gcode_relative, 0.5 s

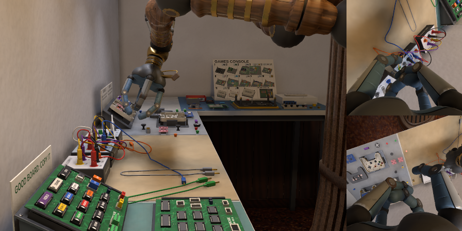R 521 -500 367, -7 14 -99, 90 44 0, 0, tips 0 19 150, 42 0 179, 0 -24 107, -41 0 179. L 624 -157 150, 33 48 -81, -23 87 43, 0, tips 0 -20 148, 20 0 179, 0 24 107, -20 0 179. Base. Camera 581 1174 383, -6 -98 -18, -100 6 0

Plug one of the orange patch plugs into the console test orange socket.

T1 G91 G1 X-0.2 Y0.1 Z0.4
T1 M100 (thumb) 0.0 0.0 -0.1
T2 G91 G1 X18.4 Y-12.3 Z-56.0 A6.5 B-8.3 C-12.0 S0.0
T2 M100 (thumb) 0.0 -0.5 1.8
